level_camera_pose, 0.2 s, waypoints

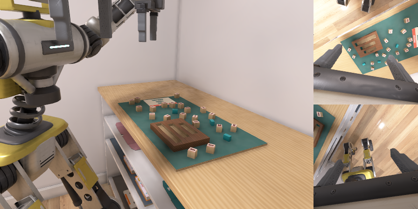R -111 4 360, 0 100 0, -26 0 -97, 110. L -25 20 669, 0 100 0, 24 0 97, 105. Base. Camera 365, 1 33 94, 100 -2 0
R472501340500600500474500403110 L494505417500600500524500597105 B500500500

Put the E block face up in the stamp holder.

L496506419500600500505500600065
